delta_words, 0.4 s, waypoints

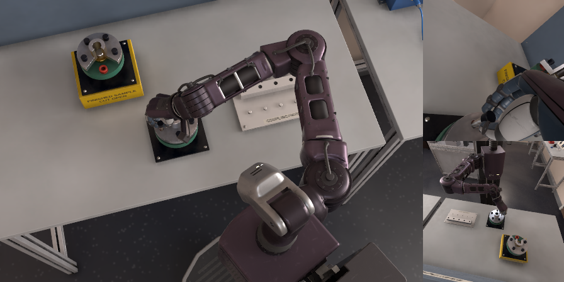R -127 1220 519, -1 100 1, -95 -2 32, 9, tips 12 29 104, 21 50 105, 5 50 105, -9 36 47, -18 35 43. Base. Camera 2195, 0 93 36, 100 0 0

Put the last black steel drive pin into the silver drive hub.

R left 1 down 25 close 9t501510497i499494498m500494498r500500500l500500500 B500500500
